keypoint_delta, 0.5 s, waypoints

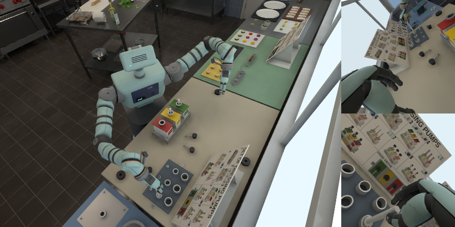R -126 886 290, 0 100 0, 81 0 -58, 16, tips 13 26 104, 20 54 105, 5 56 105. L 246 769 807, 0 100 0, 15 0 99, 46, tips 13 -10 104, 20 -68 106, 5 -68 105. Base. Camera 1019, -5 77 64, 100 7 0

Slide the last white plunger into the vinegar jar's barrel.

R500502499511500493489500509t500506501i500492501m500491501 L500500500499500496501500504t500500500i500500500m500500500 B500500500
